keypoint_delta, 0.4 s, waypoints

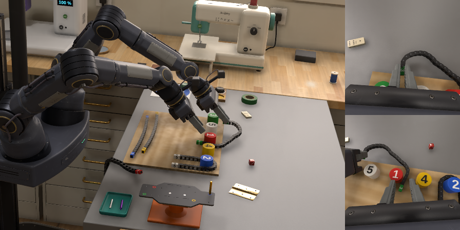R 148 831 1694, 65 75 9, 14 0 -99, 30. L 247 864 1836, 67 74 -6, -9 0 -100, 9. Camera 1789, 3 42 90, 100 -7 0

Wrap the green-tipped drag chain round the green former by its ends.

R502520503498499504501499505 L500499500501501508499501491
